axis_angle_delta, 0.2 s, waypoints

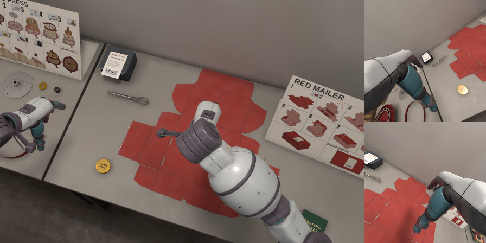R 717 -15 1145, 0 0 -100, 100 0 0, 85, tips 21 -14 152, 22 129 153, 8 54 93. L 574 439 1125, 0 0 -100, -100 0 0, 85, tips 21 14 152, 22 -129 153, 8 -54 93. Base. Camera 325 -127 2194, 35 16 -92, 35 -94 -3

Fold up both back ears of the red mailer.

right position: 0.2 -0.3 -0.6; rotation: 0.00 0.00 1.00 1.8; gripper: 7.9; thumb: 0.0 0.3 0.1; index: 0.0 -1.0 0.2; middle: 0.0 0.0 0.0
left position: 0.4 -0.5 -0.5; rotation: 0.00 0.00 -1.00 1.8; gripper: 7.9; thumb: 0.0 -0.3 0.1; index: 0.0 1.0 0.2; middle: 0.0 0.0 0.0
base: 0.0 0.0 0.0
